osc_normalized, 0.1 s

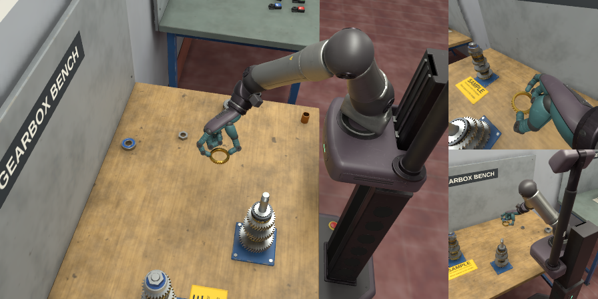R 450 167 264, -16 50 -85, 95 31 0, 32, tips 15 15 108, 16 79 109, 6 45 63, -10 42 56, -22 42 51. Base. Camera 389 967 1236, 4 -65 -76, -99 -14 6

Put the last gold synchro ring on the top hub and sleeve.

[-0.116, 0.092, 0.033, 0.001, 0.001, 0.092, 0.65, 0.000, 0.000, 0.000, 0.000, 0.000, 0.000, 0.000, 0.000, 0.000, 0.000, 0.000, 0.000, 0.000, 0.000, 0.000, 0.000, 0.000, 0.000]
